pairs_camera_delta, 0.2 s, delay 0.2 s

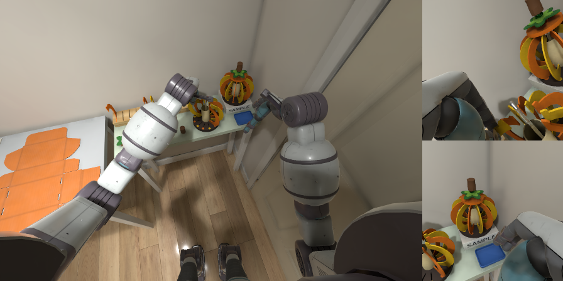R 164 -94 691, -47 37 80, 41 -72 56, 119, tips 21 -14 152, 30 130 154, 6 130 155. L -85 -190 825, -6 37 93, -5 93 -37, 0, tips 21 -50 153, 25 -67 154, 9 -56 79. Base. Camera 758, 0 -51 -86

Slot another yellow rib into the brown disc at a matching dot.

L: position x=+0 y=+2 z=+1 grip=+1 thumb thumb_x=+2 thumb_y=-16 thumb_z=-6 index index_x=+3 index_y=+16 index_z=-6 middle middle_x=+0 middle_y=+0 middle_z=+0 | base forward=+0 left=+0 turn_left=+0.0
